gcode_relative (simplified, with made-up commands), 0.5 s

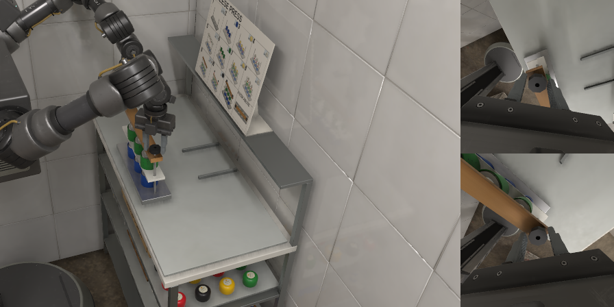R 462 -227 213, 0 0 -100, 74 -67 0, 43. L 484 42 212, 0 0 -100, 79 -62 0, 42. Base. Camera -50 -1458 1219, 43 67 -60, 88 -47 9

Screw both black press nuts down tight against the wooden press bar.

T1 G91 G1 X0.0 Y0.0 Z-0.2 A-0.1 B-0.1 C56.2 S42.7
T2 G91 G1 X-0.2 Y-0.2 Z-0.3 A0.0 B-0.1 C55.9 S42.3
